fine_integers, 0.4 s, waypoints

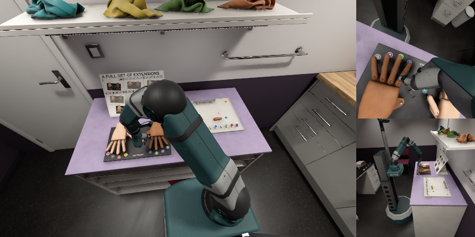R 445 295 73, 54 -25 -80, -73 32 -60, 0, tips 52 37 120, 21 45 121, 6 40 64. Base. Head -9 52. Camera 15 162 781, 61 -9 -78, -15 -99 0
44482,29542,7268,-14724,22614,-7591,0,5169,3736,12016,2111,4517,12057,594,4001,6354,0,0,0,-1505,9016

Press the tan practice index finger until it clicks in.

45691,29705,4539,-15805,21532,-7211,0,5165,3730,12016,2114,4532,12064,591,4003,6345,-7,0,6,-1479,9008
